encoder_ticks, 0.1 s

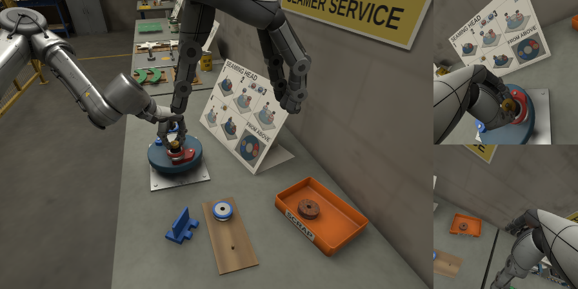R joints 120 28 -65 65 -99 97 -118, 602 116 1332, 0 0 -100, 100 0 0, 104, tips 9 -10 133, 25 112 135, 7 113 135, -11 113 131. L joints 43 109 -62 141 48 -71 108, 473 492 1001, 0 0 -100, -72 -70 0, 21, tips 15 -31 134, 26 -68 135, 7 -68 135, -11 -46 61. Torso joints 710. Camera 566 -138 1457, 5 80 -60, 100 -8 -2
3418,2365,1306,2785,924,3148,707,104,9,-10,133,25,112,135,7,113,135,-11,113,131,2537,3284,1347,3656,2594,1242,3272,21,15,-31,134,26,-68,135,7,-68,135,-11,-46,61,710

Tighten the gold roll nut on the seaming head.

3418,2366,1306,2786,924,3148,707,104,9,-10,133,25,112,135,7,113,135,-11,113,131,2538,3284,1347,3656,2595,1241,3272,7,17,-59,123,23,-53,130,6,-56,130,-11,-46,60,710
